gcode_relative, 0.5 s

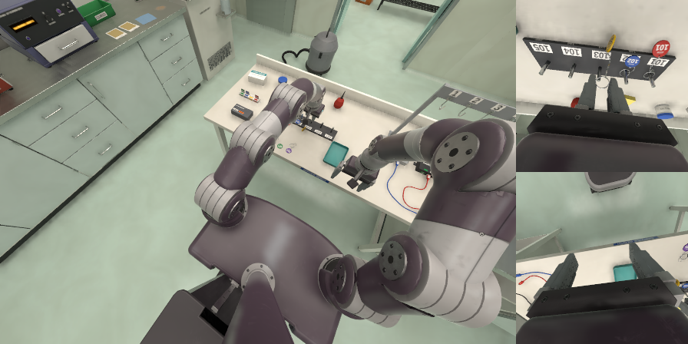R 398 -122 148, 0 0 -100, 0 100 0, 94. L 697 142 82, 39 -3 -92, 8 100 0, 24. Camera -4 33 763, 37 23 -90, 53 -85 0

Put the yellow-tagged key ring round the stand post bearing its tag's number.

T2 G91 G1 X18.2 Y-4.8 Z-4.7 A-0.4 B0.1 C0.0 S21.0
